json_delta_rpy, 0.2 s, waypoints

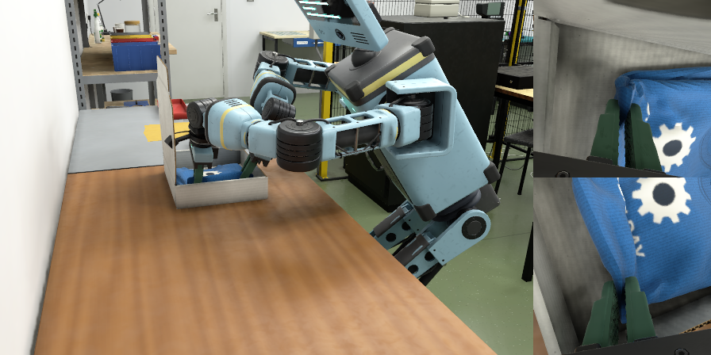R 487 98 57, 44 -20 -88, 8 -96 26, 8. L 618 126 54, 15 -26 -96, 17 -94 28, 7. Base. Camera 521 1471 561, -7 -93 -35, -100 7 0

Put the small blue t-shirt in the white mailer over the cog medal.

{"right": {"position": {"x": -2.2, "y": 9.2, "z": -9.4}, "rotation": {"roll": 0.7, "pitch": -0.1, "yaw": 0.4}}, "left": {"position": {"x": -2.9, "y": 10.0, "z": -10.0}, "rotation": {"roll": 1.1, "pitch": 0.1, "yaw": 0.1}, "grip": 0.05}, "base": {"forward": 0.0, "left": -0.1, "turn_left": 0.0}}
